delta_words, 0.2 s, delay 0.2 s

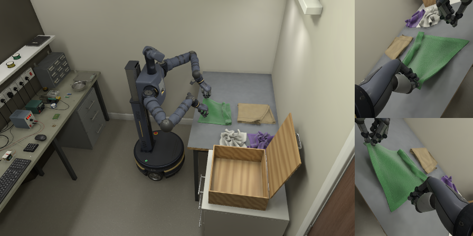R 116 1424 1619, 0 100 0, 97 0 25, 0, tips 13 47 120, 23 46 124, 3 50 125, -13 50 122, -27 53 109. L 158 1426 1852, 0 100 0, -81 0 59, 0, tips 15 -38 125, 22 -52 126, 4 -54 126, -13 -47 122, -27 -49 109. Base. Camera 1517, -4 67 74, 100 7 0

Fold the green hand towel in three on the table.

R right 3 up 11 tipaway 0t501492502i499504501m500501500r500500500l500500500 L right 5 up 13 near 1 tipaway 0 close 1t506459477i497524488m501514493r500500500l500500500 B500500500
